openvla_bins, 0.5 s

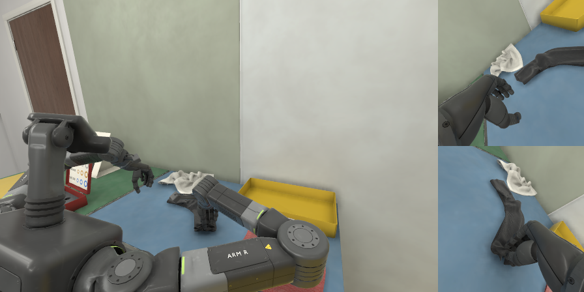R -56 296 773, 3 96 27, -10 -26 96, 1, tips 14 34 126, 21 50 125, 4 50 127, -13 47 122, -28 49 110. L -320 175 860, 3 96 27, -46 25 -85, 44, tips 15 -17 124, 21 -76 125, 4 -77 125, -13 -77 122, -27 -79 110. Base. Camera 523, -3 -96 -27

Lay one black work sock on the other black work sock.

123 106 162 62 132 122 0 128 126 129 128 128 129 128 129 128 128 128 128 128 128 128 128 128 128 128 128 128 116 128 128 128 128 128 128 128 128 128 128 128 128 128 128 128 128 128 128
